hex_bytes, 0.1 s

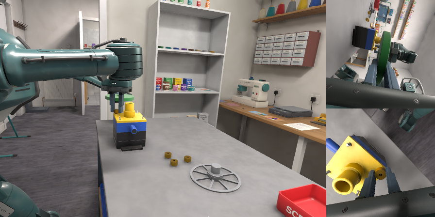R -175 195 784, 0 100 -1, -97 0 23, 23. L -222 183 1037, 34 -1 -94, 1 -100 1, 16. Base. Camera 323, 1 22 97, 100 -6 0

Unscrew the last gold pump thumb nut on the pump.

8008008008008027F4AE4800800800800800800E0A800800800
